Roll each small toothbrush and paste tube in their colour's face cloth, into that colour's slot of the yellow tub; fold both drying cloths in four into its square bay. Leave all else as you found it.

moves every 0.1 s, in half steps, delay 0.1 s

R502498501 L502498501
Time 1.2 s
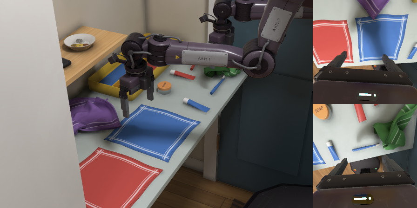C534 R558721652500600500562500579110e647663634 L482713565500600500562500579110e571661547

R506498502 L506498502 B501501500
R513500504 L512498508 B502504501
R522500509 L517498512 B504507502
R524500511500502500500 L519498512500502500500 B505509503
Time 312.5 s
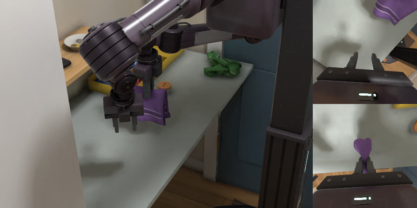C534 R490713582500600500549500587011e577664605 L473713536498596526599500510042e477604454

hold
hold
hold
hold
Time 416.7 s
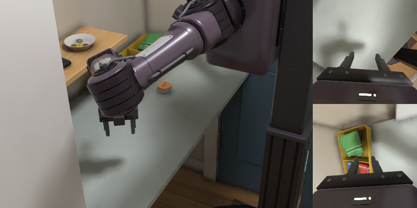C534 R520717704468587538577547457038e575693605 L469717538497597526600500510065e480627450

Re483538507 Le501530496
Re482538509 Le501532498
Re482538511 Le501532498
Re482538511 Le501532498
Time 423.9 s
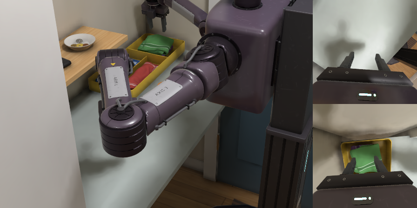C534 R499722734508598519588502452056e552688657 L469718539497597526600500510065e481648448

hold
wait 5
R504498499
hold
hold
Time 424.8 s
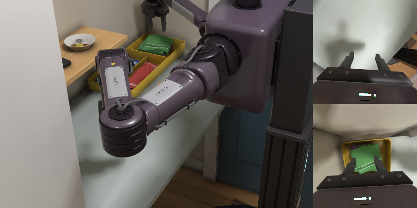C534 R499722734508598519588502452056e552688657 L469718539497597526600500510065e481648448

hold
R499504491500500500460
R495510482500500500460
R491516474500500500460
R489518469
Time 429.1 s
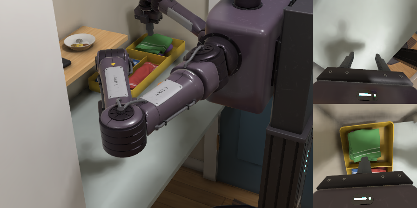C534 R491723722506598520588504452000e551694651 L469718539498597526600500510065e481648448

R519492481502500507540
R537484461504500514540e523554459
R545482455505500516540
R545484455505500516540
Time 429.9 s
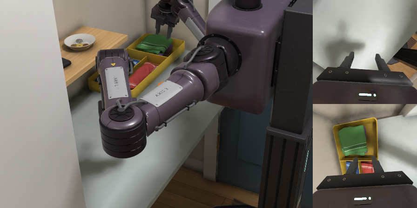C534 R506717706486595528584526453056e562713631 L469718538498597526600500510065e481649448

R545484455504498514540
R543484457506500514539
R540486460504500514500
R534488464503500511500
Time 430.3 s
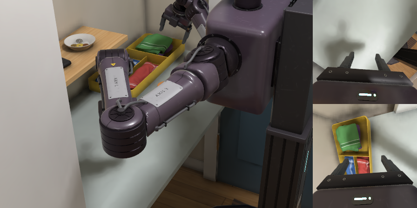C534 R516714696475592531581537455110e564718617 L469718538498597526600500510065e481649448

R527490473503500509500
R520494481502500507500e496502465
R511498491e495498484
R505500497
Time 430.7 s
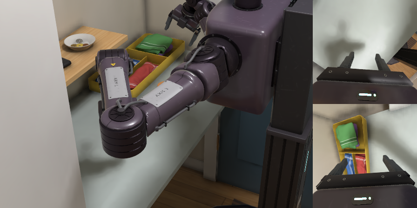C534 R520713692470590532579542456110e564718609 L469718538498597526600500510065e481648448

hold
hold
hold
hold
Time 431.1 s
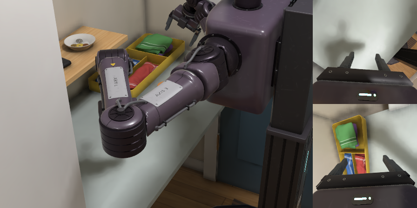C534 R520713692470590532579542456110e564718609 L469718538498597526600500510065e481648448

hold
hold
hold
hold
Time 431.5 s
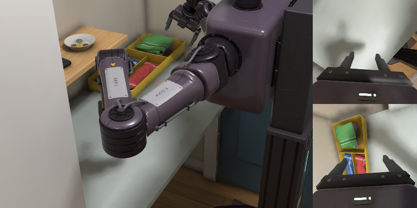C534 R520713692470590532579542456110e564718609 L469718538498597526600500510065e481648448

done
